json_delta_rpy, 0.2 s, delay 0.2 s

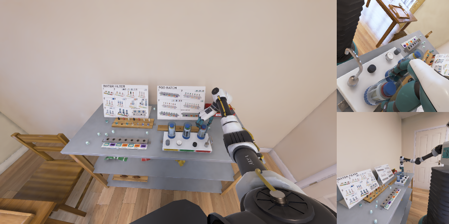R 468 -460 153, 0 0 -100, 8 100 0, 53, tips 15 12 125, 24 80 126, 6 80 126, -10 40 66, -21 39 59. Base. Head -22 40. Camera 71 -38 723, 71 -29 -65, -38 -93 0

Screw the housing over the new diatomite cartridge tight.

{"arm": {"position": {"x": -0.9, "y": -0.4, "z": -0.4}, "rotation": {"roll": -0.2, "pitch": 0.2, "yaw": -19.5}, "grip": 0.36, "thumb": {"thumb_x": 1.8, "thumb_y": 24.4, "thumb_z": -6.5}, "index": {"index_x": -2.0, "index_y": -13.2, "index_z": -2.9}, "middle": {"middle_x": 0.2, "middle_y": -12.3, "middle_z": -4.6}, "ring": {"ring_x": 0.0, "ring_y": 0.0, "ring_z": -1.6}, "little": {"little_x": 0.8, "little_y": 0.0, "little_z": -3.0}}}
